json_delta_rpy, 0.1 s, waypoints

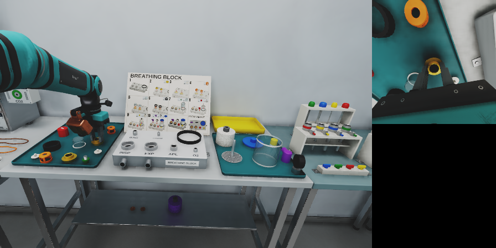R 708 -108 31, 0 0 -100, -51 -86 0, 29. Camera -76 -241 436, 86 -29 -41, -30 -95 4

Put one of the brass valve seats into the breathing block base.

{"arm": {"position": {"x": -12.7, "y": -11.9, "z": 46.4}, "rotation": {"roll": -0.1, "pitch": 0.0, "yaw": -0.3}, "grip": 0.00}}
